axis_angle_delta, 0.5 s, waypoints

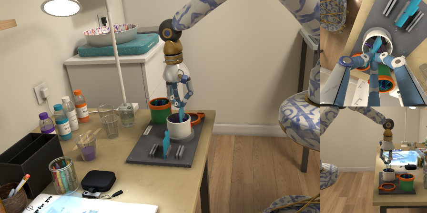R 555 -41 148, -4 2 -100, 97 -25 -4, 0, tips 0 -9 146, 5 4 145, -6 4 145. Camera 560 893 566, 6 -91 -41, -99 -2 -11

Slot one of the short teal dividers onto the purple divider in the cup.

position: 0.0 0.1 -2.8; rotation: -1.00 -0.07 -0.04 0.2; gripper: 0.8; thumb: 0.0 1.6 -0.9; index: -1.8 -1.3 -1.4; middle: 1.8 -1.1 -1.3
